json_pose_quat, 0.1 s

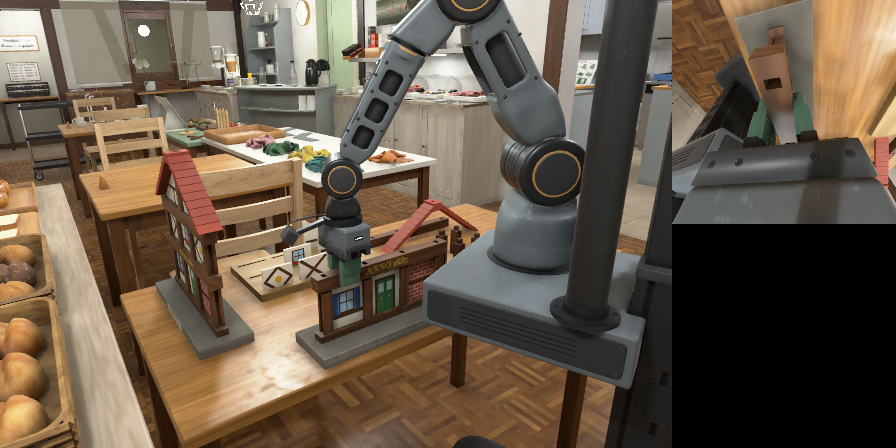R 331 210 141, 1 0 -100, 94 -35 0, 24. Base. Camera -157 840 521, 59 -74 -33, -79 -61 -4
{"arm": {"position": [0.331, 0.210, 0.141], "rotation": [0.001, 0.820, 0.572, 0.002], "gripper": 0.024}, "base": [0.000, 0.000, 0.000]}

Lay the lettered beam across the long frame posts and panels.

{"arm": {"position": [0.331, 0.210, 0.137], "rotation": [0.002, 0.820, 0.572, 0.001], "gripper": 0.000}, "base": [0.000, 0.000, 0.001]}
